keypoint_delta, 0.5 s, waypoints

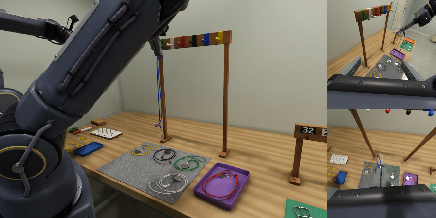R -18 -20 721, 20 80 56, 93 1 -36, 2. L -285 -44 871, 88 47 -8, -8 -3 -100, 110. Base. Camera 444, -2 26 96, 100 7 0

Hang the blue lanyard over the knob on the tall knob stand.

R647449486482485519493485523 L500500500
